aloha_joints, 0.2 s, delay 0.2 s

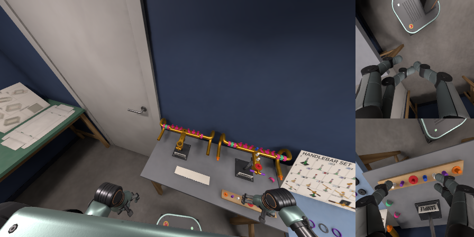R joints -32 36 111 27 -76 -51, 260 -390 909, 2 -6 -100, 43 90 -5, 89, tips 0 -56 146, 12 50 147, -12 50 147. L joints -42 14 128 12 -87 -27, 192 268 943, -2 -2 -100, -81 58 0, 8, tips 0 6 144, 12 -33 146, -12 -5 145. Torso joints 932. Base. Head 6 47. Camera 130 7 1693, 68 7 -73, 11 -99 0
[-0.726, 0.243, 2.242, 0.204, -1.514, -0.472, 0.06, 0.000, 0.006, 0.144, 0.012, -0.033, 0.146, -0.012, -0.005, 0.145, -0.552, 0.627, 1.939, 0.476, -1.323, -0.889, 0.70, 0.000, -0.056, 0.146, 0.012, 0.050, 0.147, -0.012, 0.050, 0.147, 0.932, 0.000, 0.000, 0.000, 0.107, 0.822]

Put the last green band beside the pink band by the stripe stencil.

[-0.726, 0.243, 2.242, 0.204, -1.514, -0.472, 0.06, 0.000, 0.005, 0.144, 0.012, -0.033, 0.146, -0.012, -0.004, 0.145, -0.399, 0.731, 1.624, 0.606, -1.173, -0.630, 0.47, 0.000, -0.043, 0.146, 0.012, 0.032, 0.147, -0.012, 0.032, 0.147, 0.932, 0.000, 0.000, 0.000, 0.107, 0.822]
